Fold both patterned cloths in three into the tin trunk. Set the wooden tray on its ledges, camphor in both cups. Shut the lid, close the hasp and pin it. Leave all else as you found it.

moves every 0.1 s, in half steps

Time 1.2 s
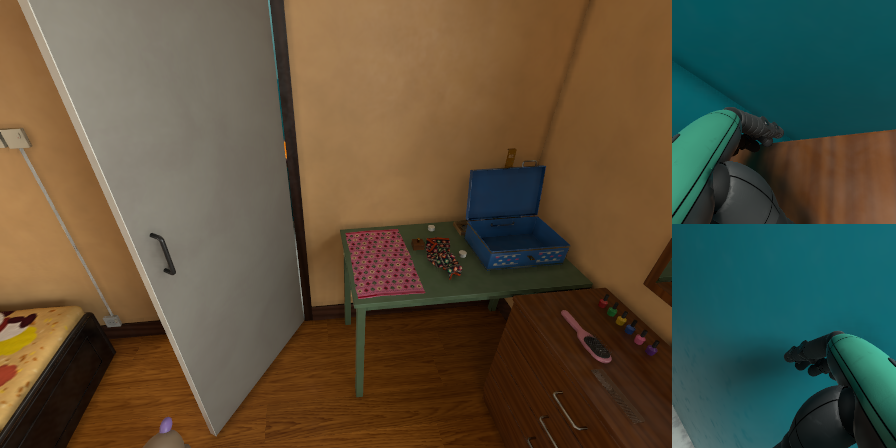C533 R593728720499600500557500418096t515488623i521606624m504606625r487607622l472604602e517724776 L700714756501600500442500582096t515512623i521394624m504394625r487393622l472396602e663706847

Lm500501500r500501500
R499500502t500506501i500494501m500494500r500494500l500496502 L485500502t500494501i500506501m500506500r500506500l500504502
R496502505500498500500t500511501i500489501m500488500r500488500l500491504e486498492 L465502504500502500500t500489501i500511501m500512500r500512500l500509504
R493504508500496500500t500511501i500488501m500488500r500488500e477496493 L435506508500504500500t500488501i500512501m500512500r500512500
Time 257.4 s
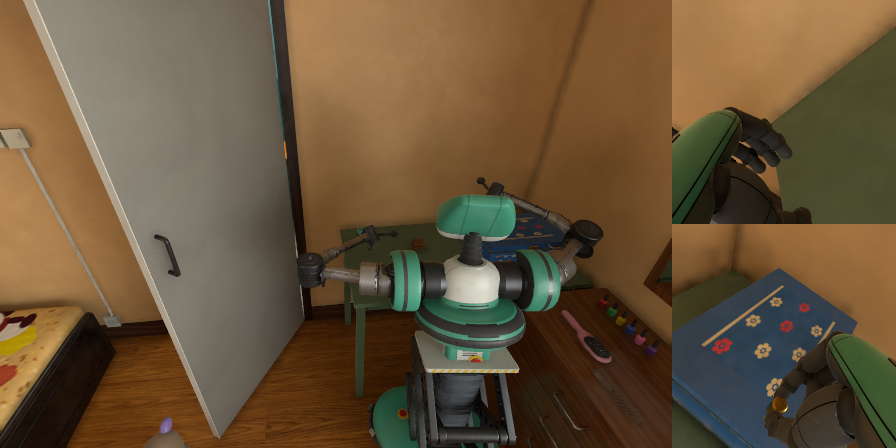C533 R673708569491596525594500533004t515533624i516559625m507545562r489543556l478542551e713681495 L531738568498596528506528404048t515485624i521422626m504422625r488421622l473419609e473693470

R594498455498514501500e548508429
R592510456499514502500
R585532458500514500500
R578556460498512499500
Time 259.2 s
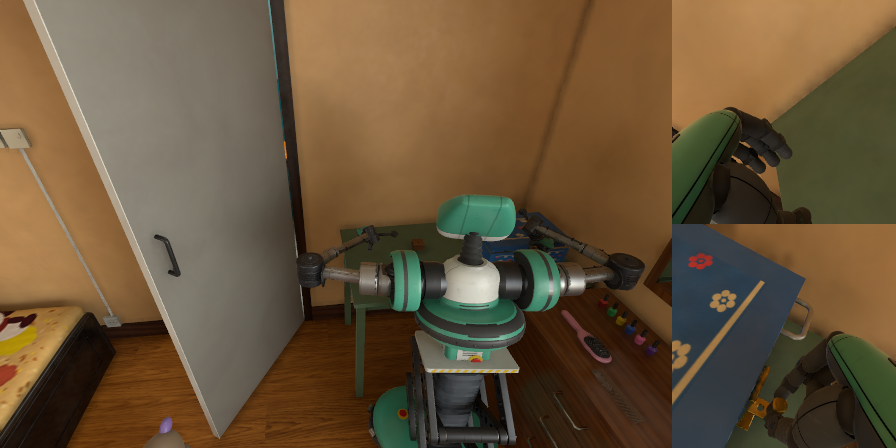C533 R716739553497597526599500511004t515533624i516559625m507545562r489543556l478542551e727691460 L531738568498596528506528404048t515485624i521422626m504422625r488421622l473419609e473693470

R518500511500502500500
R518504511
R510506509
R505504506
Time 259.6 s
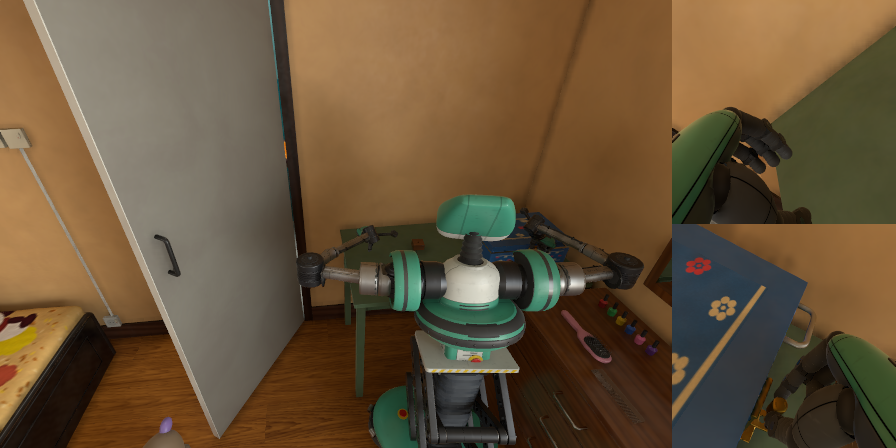C533 R719740555497597526599500510004t515533624i516559625m507545562r489543556l478542551e727691461 L531738568498596528506528404048t515485624i521422626m504422625r488421622l473419609e473693470

hold
hold
hold
R501502498
R501508498
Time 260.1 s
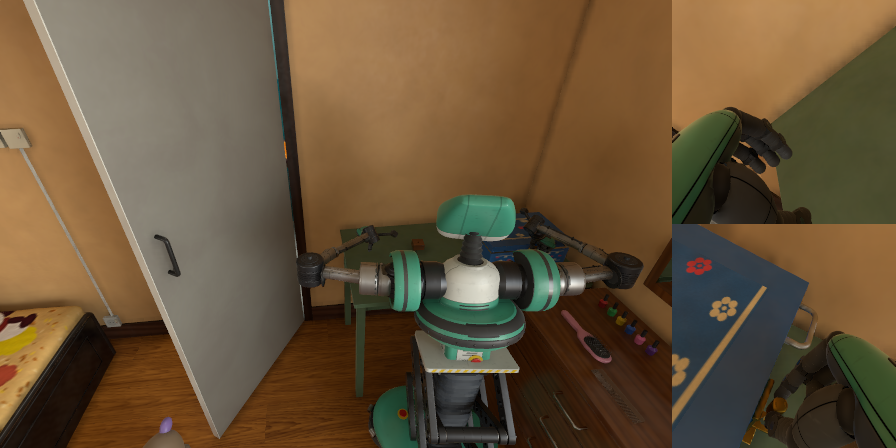C533 R719741555497597526599500510004t515533624i516559625m507545562r489543556l478542551e727691461 L531738568498596528506528404048t515485624i521422626m504422625r488421622l473419609e473693470

R500510500
R500510500
R498512499
R499512498
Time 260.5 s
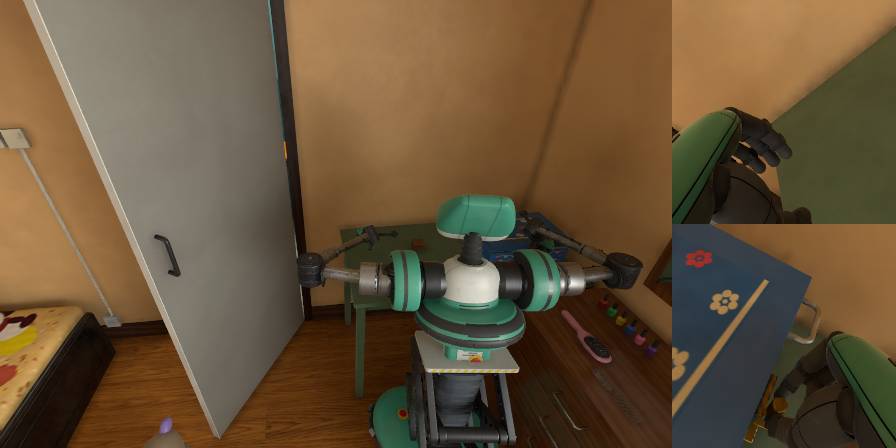C533 R719743555497597526599500510004t515533624i516559625m507545562r489543556l478542551e727692461 L531738568498596528506528404048t515485624i521422626m504422625r488421622l473419609e473693470

R500510500
R500510500
R500510500
R500510500
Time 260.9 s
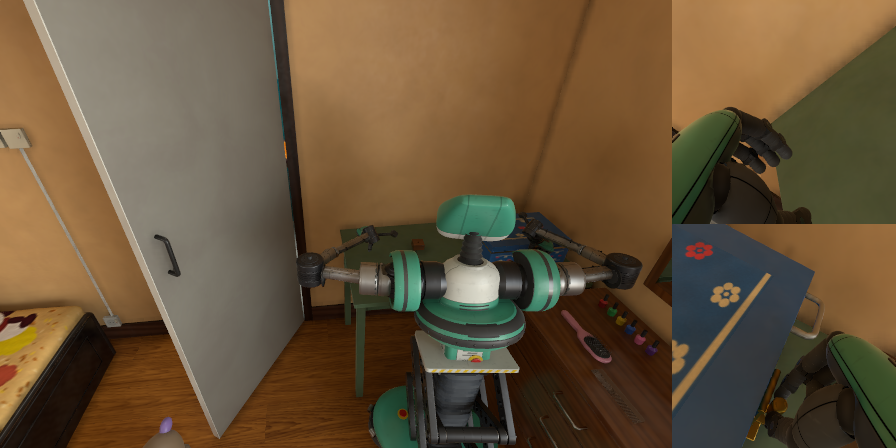C533 R719746555497597526599500510004t515533624i516559625m507545562r489543556l478542551e727692461 L531738568498596528506528404048t515485624i521422626m504422625r488421622l473419609e473693470

R500512500
R501512498
R501510498t502512497
R501510498
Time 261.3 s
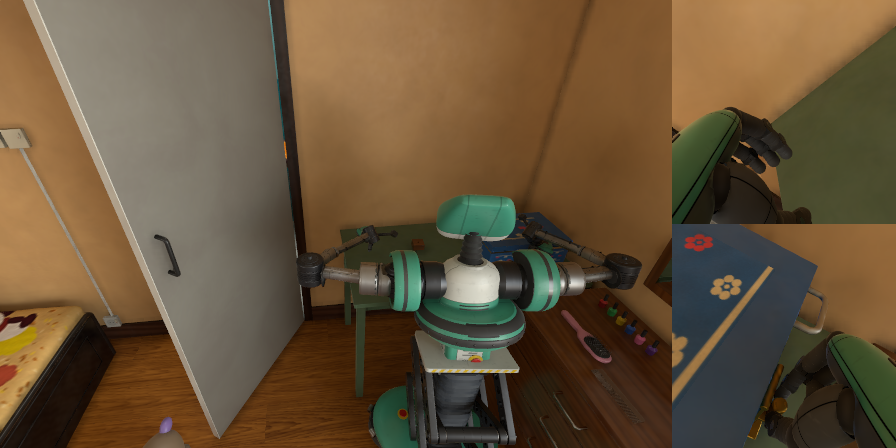C533 R719748555497597526599500510004t516533624i516559625m507545562r489543556l478542551e727692461 L531738568498596528506528404048t515485624i521422626m504422625r488421622l473419609e473693470

R498512499
R500512500
R500498500
hold
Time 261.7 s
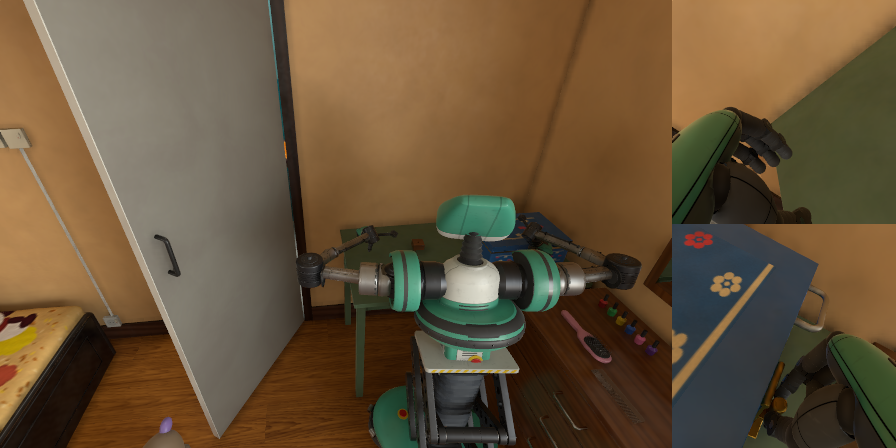C533 R719748555497597526599500510004t516533624i516558625m507545562r489543556l478542551e727692461 L531738568498596528506528404048t515485624i521422626m504422625r488421622l473419609e473693470

hold
hold
hold
hold
R500500500t501509497i502492497
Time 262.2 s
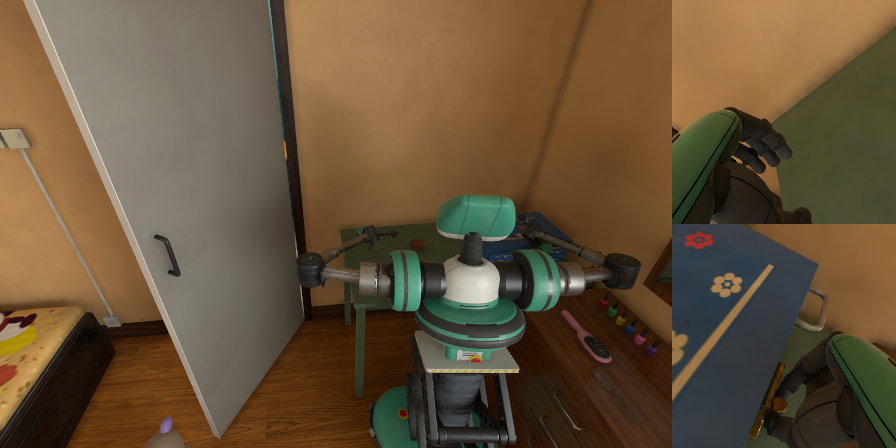C533 R719748555497597526599500510004t516533624i516558625m507545562r489543556l478542551e727692461 L531738568498596528506528404048t515485624i521422626m504422625r488421622l473419609e473693470

Rt500503499i500498499
Rt500499500i500501500
Rt500498500i499501500
Rt500498500i500501500
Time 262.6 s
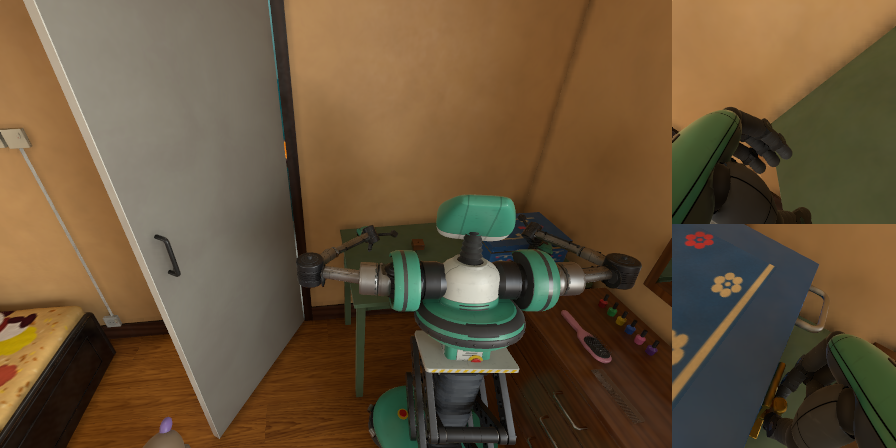C533 R719748555497597526599500510007t516531624i516560625m507545562r489543556l478542551e727692461 L531738568498596528506528404048t515485624i521422626m504422625r488421622l473419609e473693470

Rt500498500i499502500
Rt500494500i500507500m500500502r500499502l500499501
Rm500499505r500499504l500498504
Ri500505500m500499508l500499503
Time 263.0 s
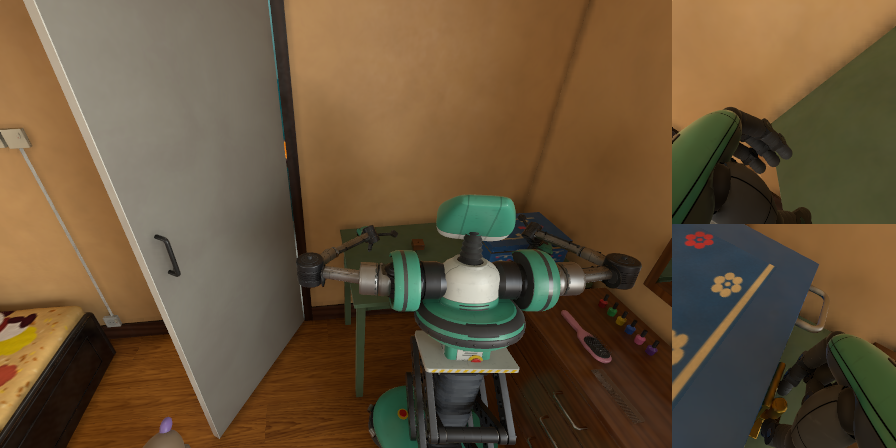C533 R719749555497597526599500510015t516525624i516567625m507544566r490541559l478540553e727692461 L531738568498596528506528404048t515485624i521422626m504422625r488421622l473419609e473693470

Rt499499500r500499506l501499505
Rm500501504
Rm500500502r500499505l501499504
Rm500500502r500500502
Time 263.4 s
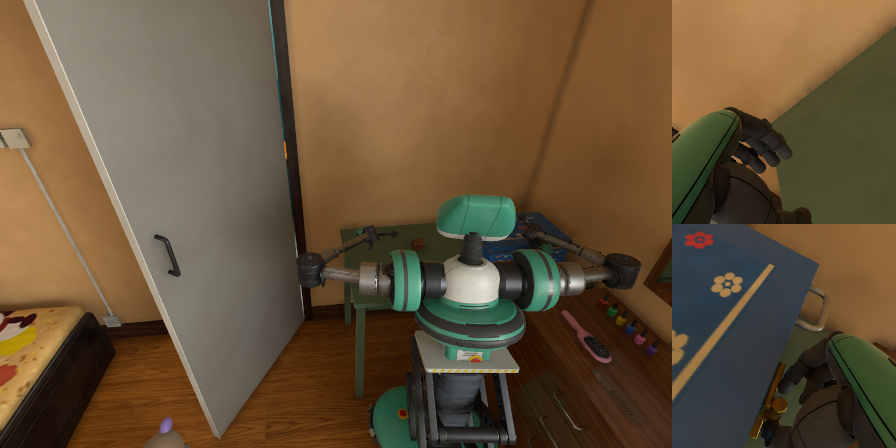C533 R719749555497597526599500510016t515525624i515568625m507544572r490540565l479539558e727692461 L531738568498596528506528404048t515485624i521422626m504422625r488421622l473419609e473693470

R501494498m500500502r500500502
R499484496m500500502l500500501
R500470492
R502458486
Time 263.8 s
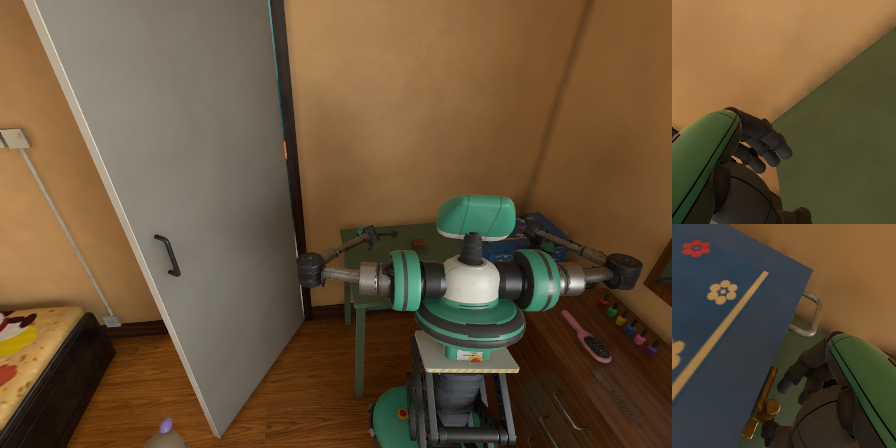C533 R719744554497597526599500510016t515525624i515568625m507544574r490540566l478539560e727692460 L531738568498596528506528404048t515485624i521422626m504422625r488421622l473419609e473693470

R503448474
R504440459
R501434452
R499426452500496500500
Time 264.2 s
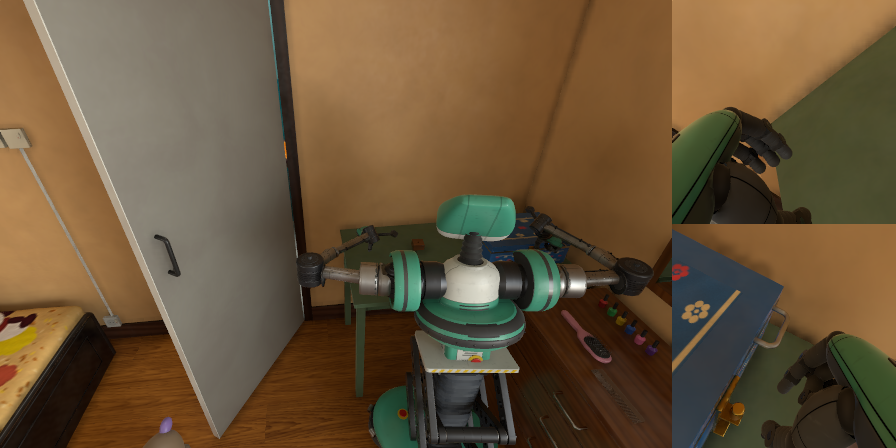C533 R719732546497597526599500511016t515525624i515568625m507544574r490540566l478539560e728690453 L531738568498596528506528404048t515485624i521422626m504422625r488421622l473419609e473693470

R493418460500490500500
R484410468500484500500
R476404474500480500500
R475406478498478499500
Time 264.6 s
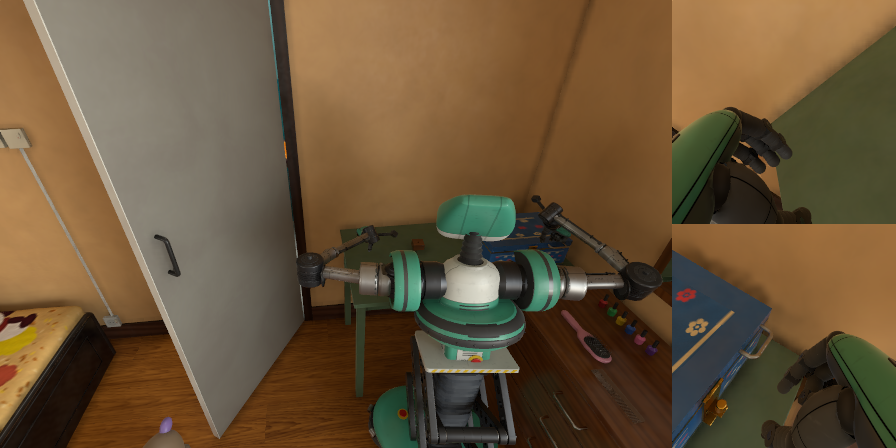C533 R716715540495596526598499520016t515525624i515568625m507544574r490540566l478539560e728689446 L531738568498596528506528404048t515485624i521422626m504422625r488421622l473419609e473693470

R480424484498480501500
R486448490499486502500
R493474494
R499490498500498500500
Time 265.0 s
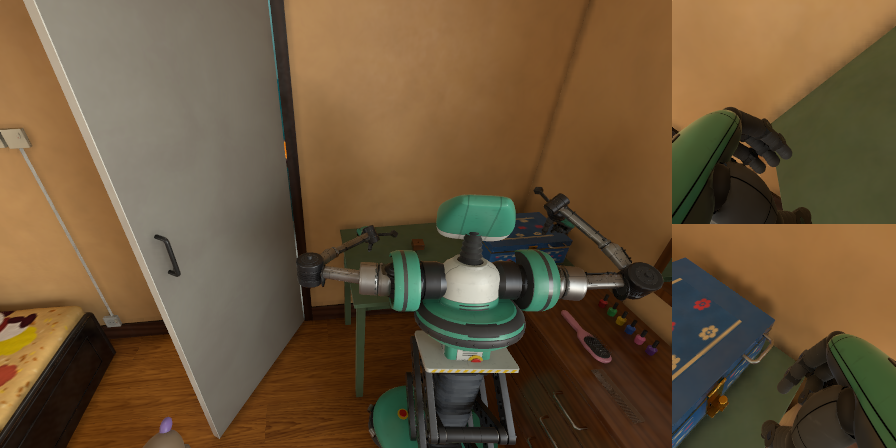C533 R713703537492596525595500530016t515525624i515568625m507544574r490540566l478539560e728689446 L531738568498596528506528404048t515485624i521422626m504422625r488421622l473419609e473693470

hold
R500500500
hold
hold
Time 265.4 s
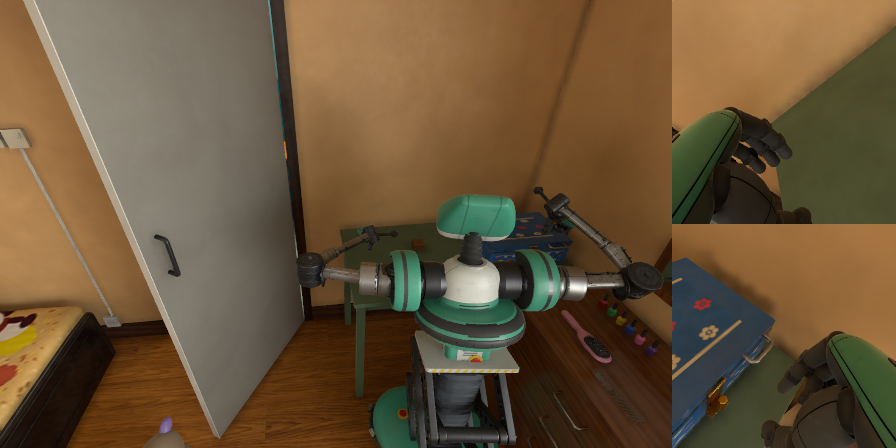C533 R713703537492597525595500531016t515525624i515568625m507544574r490540566l478539560e728689446 L531738568498596528506528404048t515485624i521422626m504422625r488421622l473419609e473693470

hold
hold
hold
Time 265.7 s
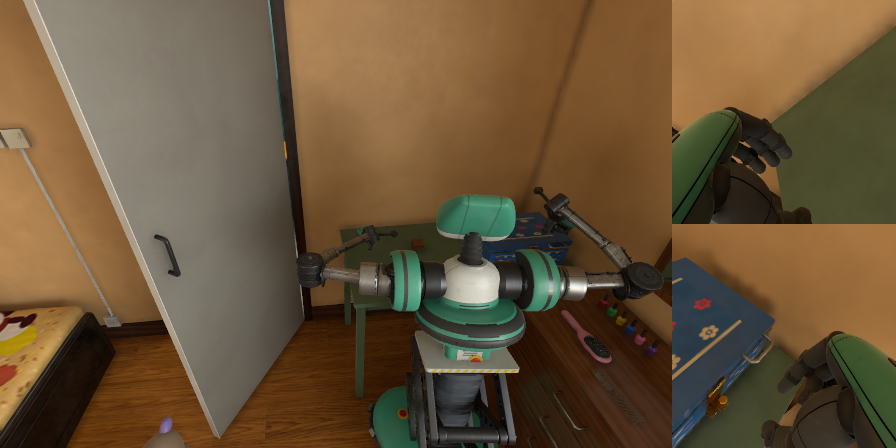C533 R713704537492597525595500531016t515525624i515568625m507544574r490540566l478539560e728689446 L531738568498596528506528404048t515485624i521422626m504422625r488421622l473419609e473693470

R500500500
done
